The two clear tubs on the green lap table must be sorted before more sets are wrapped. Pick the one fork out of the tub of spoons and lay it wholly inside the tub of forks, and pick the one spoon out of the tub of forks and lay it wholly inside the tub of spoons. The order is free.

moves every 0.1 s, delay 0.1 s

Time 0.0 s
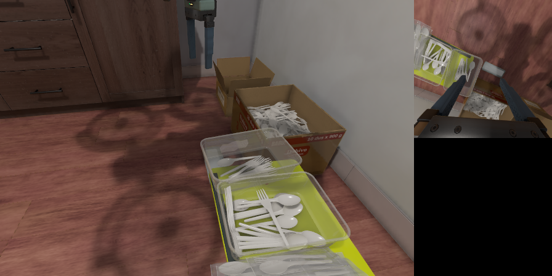C540 R496550392500600500450500587080e421490399

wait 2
R502501499500501500500
R505503499500502499500e502506494
R508506498500503498500e503510489
R510507497501504498500e505513486
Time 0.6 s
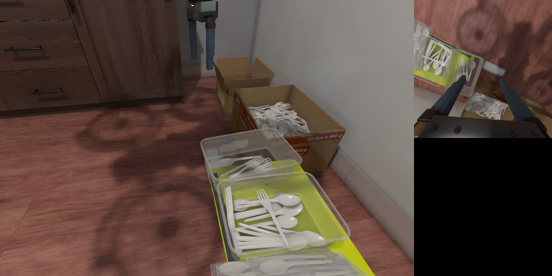C540 R498552392502600500452501588080e422492396

R513509495501505498500e508515483
R516510493501506497500e510517479
R518511492502507497500e512518475
R520511490502509497500e514519471
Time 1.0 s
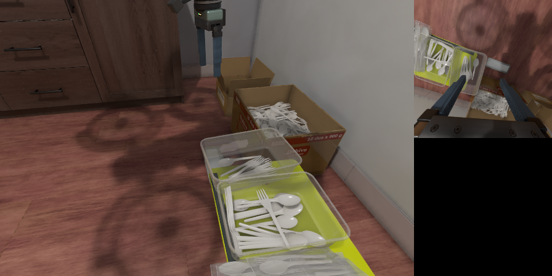C540 R505556389505600501461501592080e426499387

R521511488502510498500e517518468
R522511486502510498500e520517465
R524510484502511499500e522515463
R524508481502512500500e525513461
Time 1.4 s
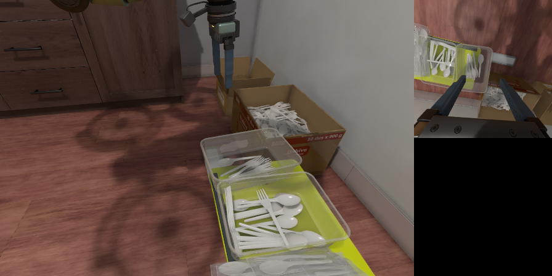C540 R515561383508600503476499597080e435507372

R524507477502513500500e526510460
R524504475502514501500e527506460
R524501473502514502500
R523498472501515502500
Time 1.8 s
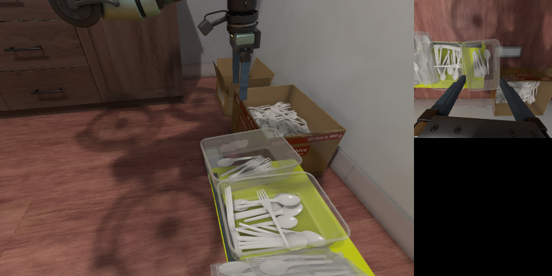C540 R525563372507600504496497600080e448510354

R523495472501515502500
R523492473500515502500
R522489473500515502500e528490469
R520487476500514502500e525488471
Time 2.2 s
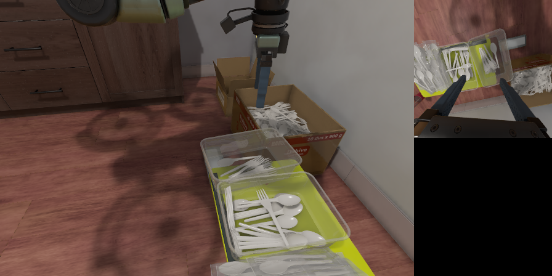C540 R535559360504600503519497598080e460506339

R518487477500512502500e523487474
R516487480500510502500e521487478
R513487482499509502500e518487481
R511488485499508501500e514488485
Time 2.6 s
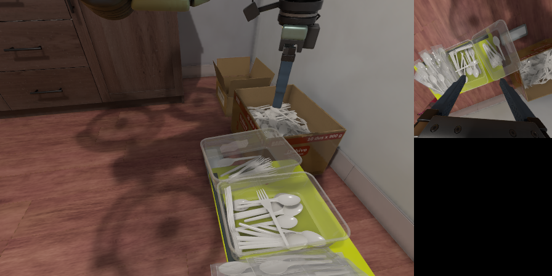C540 R542554351501600501536498593080e470500329

R508491488499506501500e511491489
R506493491499504501500e508493492
R504496495e505496495
R502498498500501500500e502498498
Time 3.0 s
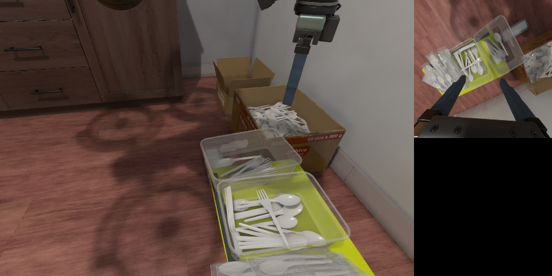C540 R545550347500600500542500591080e474497325

hold
hold
hold
R500502500
R500506500e500506500
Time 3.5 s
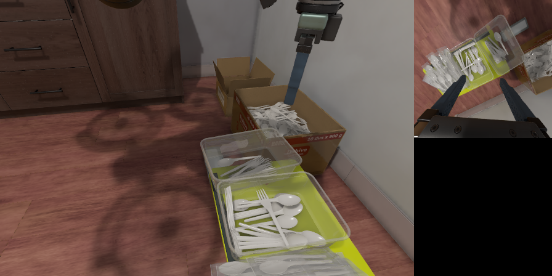C540 R545551347500600500542500591080e474497325

R500511500e500512499
R500516500e500517499
R500520500e499520500
R500525500e499522501
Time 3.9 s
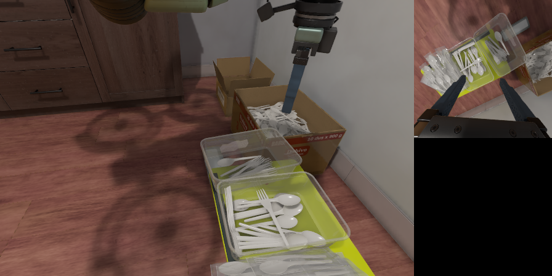C540 R545558347500600500542500591080e474504325

R500526500e499522501
R500522500e499521500
R499520500e500520500
R500520500e500520500
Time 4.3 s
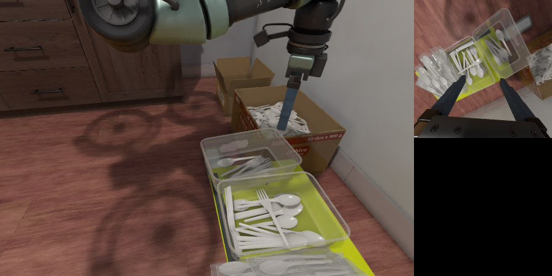C540 R545568347500600500542500591080e473513325

R500521500e500520500
R500520500e500520500
R500520500e500520500
R500519500e500520500
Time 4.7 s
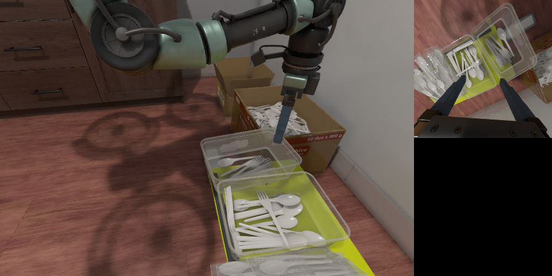C540 R545577347500600500542500591080e473522325

R500520500e500520500
R500520500e500520500
R500519500e500520500
R500520500e500520500
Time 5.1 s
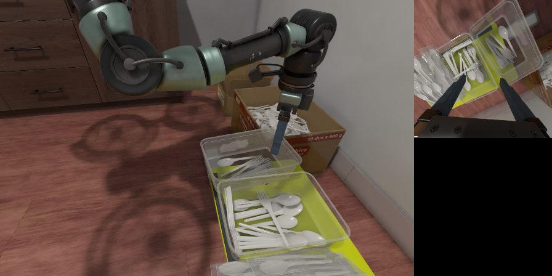C540 R545586347500600500542500591080e473531325

R500520500e500520500
R500520500e500520500
R500519500e500520500
R500519500e500520500
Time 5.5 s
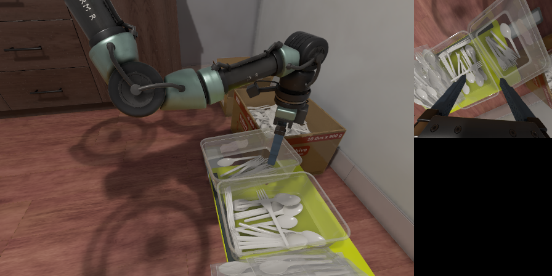C540 R545595347500600500542500591080e473540325

R500519500e500520500
R500517500e500520499
R500513500e501518498
R500507500e501510499
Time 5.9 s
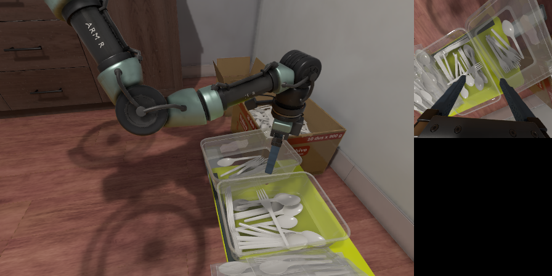C540 R545602347500600500542500591080e474549325

hold
hold
hold
hold
hold
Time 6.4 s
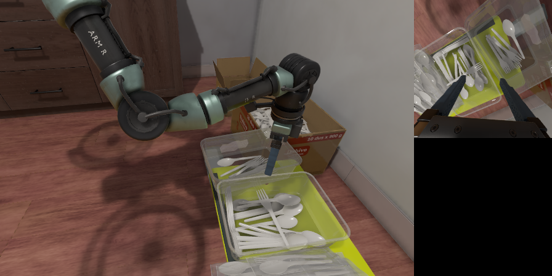C540 R545602347500600500542500591080e474549325

R500502497501503500460
R500503494501507499460
R501505490502511498460
R501506487503514498460
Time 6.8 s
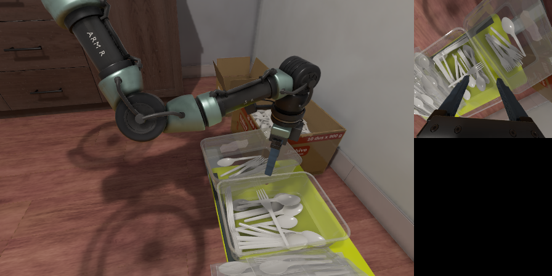C540 R545604344502600502551497586050e472550325

R501507484503516498500
R502507484503517497500
R502507484503518497500
R501508484503518497500
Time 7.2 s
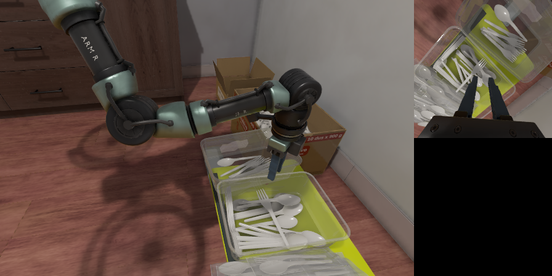C540 R546607337506600506571491570025e468553326

R501508484503517497500
R502507484502517496500
R502507483502517496500
R502507483502517496500
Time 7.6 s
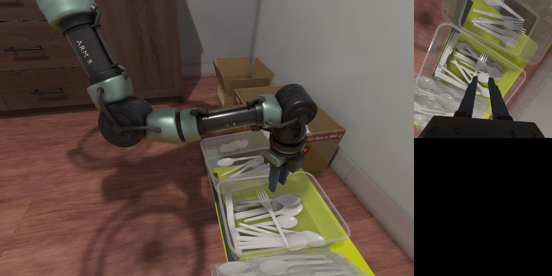C540 R547610330514599508586484549025e463555328

R502508483501518496500e492503502
R502509484501517496500e492503502
R501518486501514497500
R501527489501511498500
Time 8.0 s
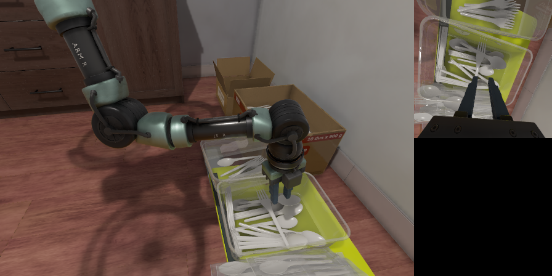C540 R547615323521598505594479526025e460556330

R501526494
R500520499500502499500
R500511500
hold
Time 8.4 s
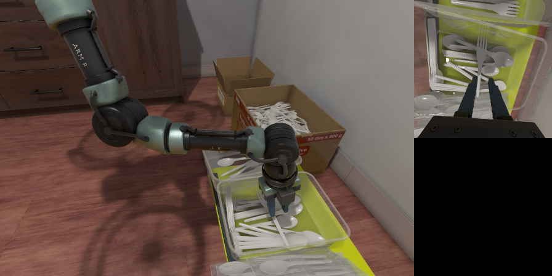C540 R548624322522597505595477520025e459557331

hold
hold
hold
R500508500
R499515501
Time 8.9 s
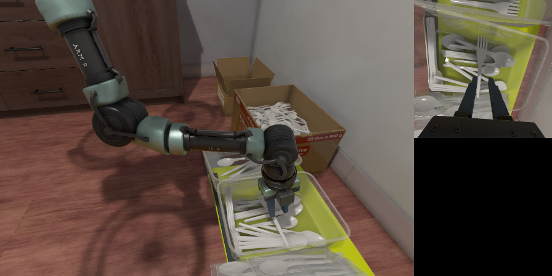C540 R548625322522597505595477520025e460557331

R499517501
R500515500500499500500
R500513500
R499511500
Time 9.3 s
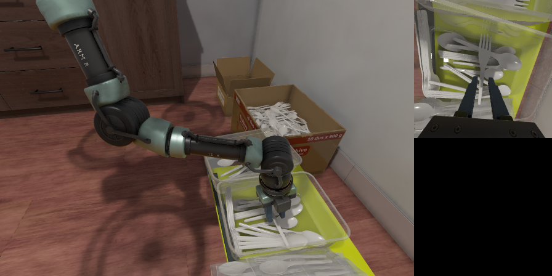C540 R548632322522597505595477521025e460557331

hold
hold
R500500500
R500501500500500500493
hold
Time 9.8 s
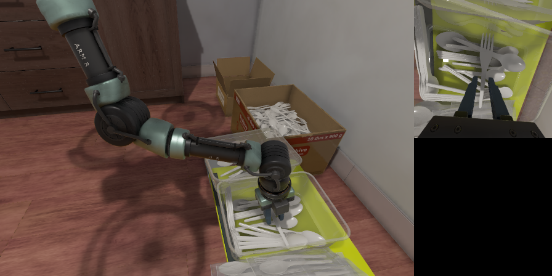C540 R547633322522597505595477521025e460557332

hold
R500499500500500500493
hold
R500500500500500500497
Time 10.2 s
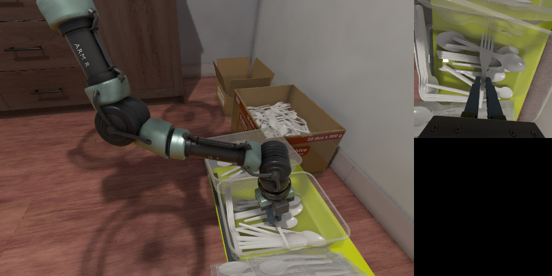C540 R547633322522597505595477521011e460557332

hold
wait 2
R500500500500500500497
hold
hold
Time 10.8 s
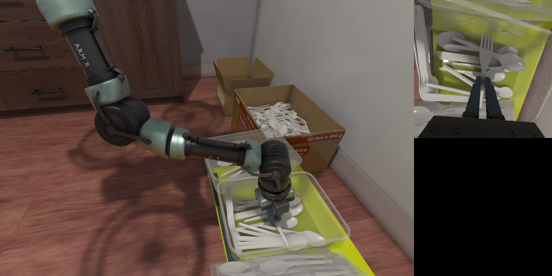C540 R547633322522597505595477521009e460557332

R500492500
R500482500
R500471500
R500464500e498500496
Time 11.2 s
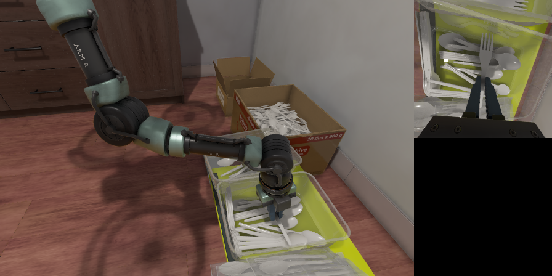C540 R547626322522597505595477521009e459557332

R500468500
R500477500
R500488500
hold
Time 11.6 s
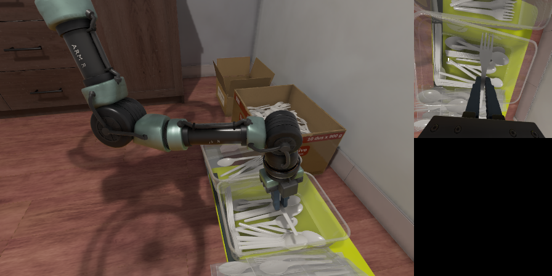C540 R547615322522597505595477521009e459557331

hold
hold
R500499503500497501500
R499499507500494501500
R498498511500489501500
